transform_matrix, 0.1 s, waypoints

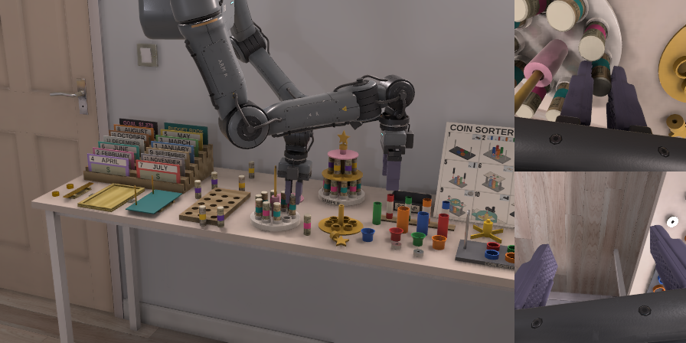R 483 -87 287, 0 0 -100, 0 100 0, 94. L 238 284 81, -5 1 -100, 99 -15 -5, 19. Base. Camera 309 -1626 824, -9 94 -32, 100 9 -1
right matrix: -1.000 0.000 0.000 0.483 0.000 1.000 0.000 -0.087 0.000 0.000 -1.000 0.287; gripper: 0.094
left matrix: 0.150 0.988 -0.046 0.238 0.989 -0.150 0.010 0.284 0.003 -0.047 -0.999 0.081; gripper: 0.019
base: 0.000 0.000 0.000

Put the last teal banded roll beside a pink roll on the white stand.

left matrix: 0.159 0.986 -0.044 0.238 0.987 -0.159 0.010 0.283 0.003 -0.045 -0.999 0.078; gripper: 0.017
base: 0.000 0.000 -0.001
